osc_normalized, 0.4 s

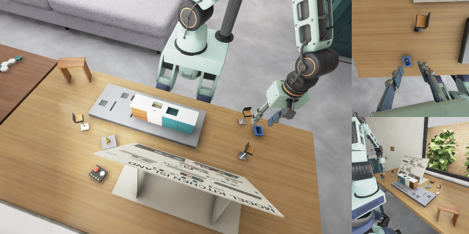R 308 358 91, -1 -1 -100, 22 -97 1, 50. Base. Camera 760 115 679, -52 -10 -85, -29 96 6

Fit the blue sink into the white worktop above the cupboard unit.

[-0.017, 0.052, -0.201, 0.001, 0.000, 0.018, 0.27, 0.000, 0.000, 0.000]
